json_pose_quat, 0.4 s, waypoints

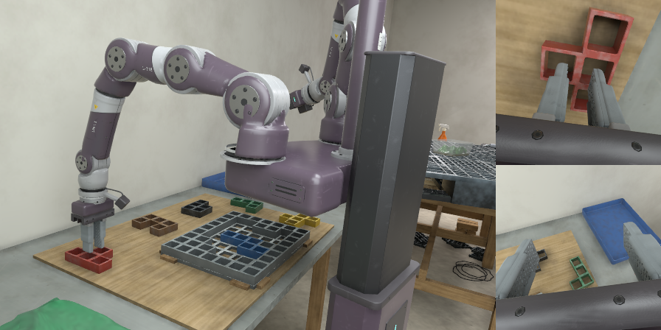R 372 -333 421, 90 -17 -39, -10 -98 18, 94. L 480 297 55, 0 0 -100, -21 98 0, 25. Base. Camera -408 768 496, 62 -75 -21, -76 -65 8
{"right": {"position": [0.372, -0.333, 0.421], "rotation": [0.103, 0.834, 0.004, 0.542], "gripper": 0.094}, "left": {"position": [0.480, 0.297, 0.055], "rotation": [0.001, -0.107, 0.994, 0.000], "gripper": 0.025}, "base": [0.000, 0.000, 0.000]}

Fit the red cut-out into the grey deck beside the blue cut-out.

{"left": {"position": [0.478, 0.297, 0.026]}}
